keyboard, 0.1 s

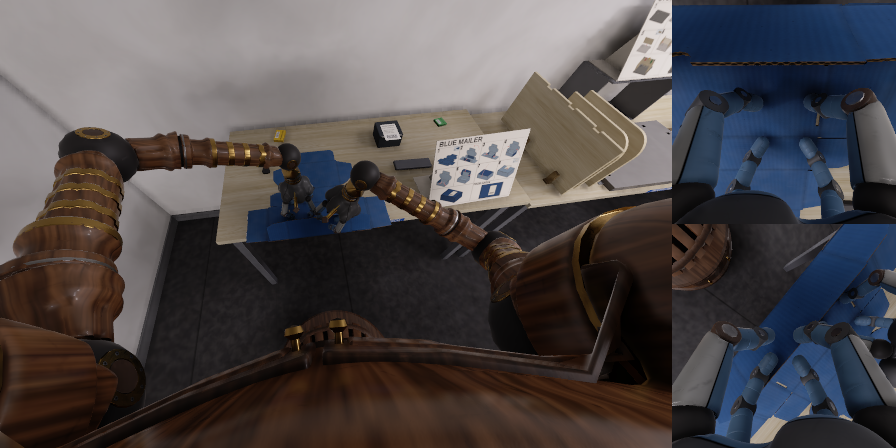R -20 736 444, -35 93 7, -10 -12 99, 42, tips 0 -30 179, 31 0 179, 0 31 179, -24 -2 175. L -151 790 530, 0 100 0, -61 0 -79, 76, tips 0 49 180, 49 -2 179, 0 -46 179, -47 0 179. Base. Camera 811, 0 87 49, 100 0 0

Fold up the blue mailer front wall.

R> d1 r5 s4 e1 j2 ring -1 1 0 L> x18 index -1 2 -1
